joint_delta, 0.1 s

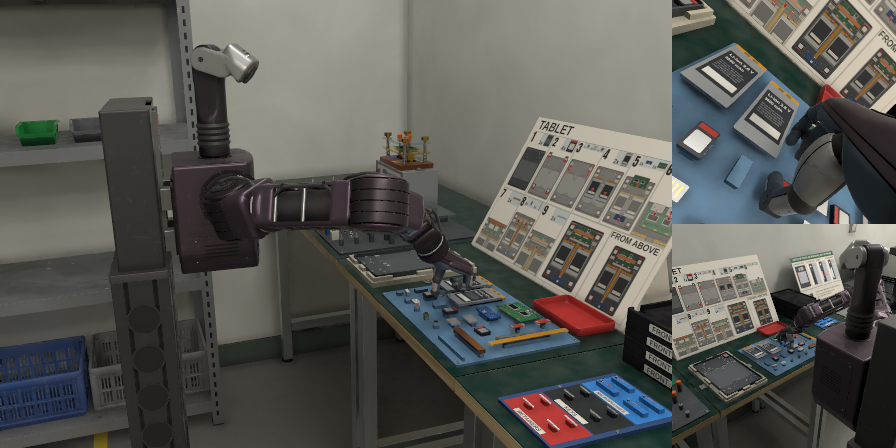R joints 108 52 -124 120 50 -51 83, 502 -155 34, 1 6 -100, 100 8 2, 19, tips 14 18 91, 14 62 91, 6 36 62, -8 34 55, -18 33 50. Torso joints 532. Base. Camera -13 -1329 565, 22 93 -28, 97 -23 -2

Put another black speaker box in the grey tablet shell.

R484552514515506494450501t500500500i500500500m500500500r500500500l500500500 T498 B500500500
